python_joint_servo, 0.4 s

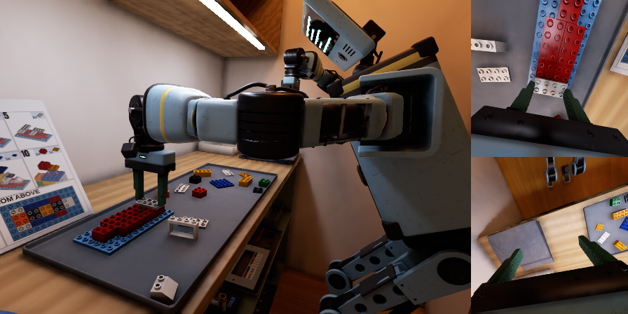R joints 151 46 -90 113 -59 102 -110, 401 -201 1125, -1 0 -100, 0 100 0, 110. L joints 110 65 -82 81 86 -90 -69, 539 488 888, 0 1 -100, 100 9 0, 57. Torso joints 387. Camera 115 890 1125, 43 -87 -22, -89 -46 6
right.servo_j([2.644, 0.809, -1.577, 1.979, -1.026, 1.783, -1.913])
right.gripper.move(0.110)
left.servo_j([1.927, 1.131, -1.436, 1.411, 1.498, -1.572, -1.200])
left.gripper.move(0.057)
torso.move(0.387)

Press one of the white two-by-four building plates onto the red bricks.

right.servo_j([2.644, 0.808, -1.577, 1.978, -1.027, 1.783, -1.913])
left.servo_j([1.926, 1.123, -1.436, 1.396, 1.504, -1.578, -1.207])
left.gripper.move(0.072)
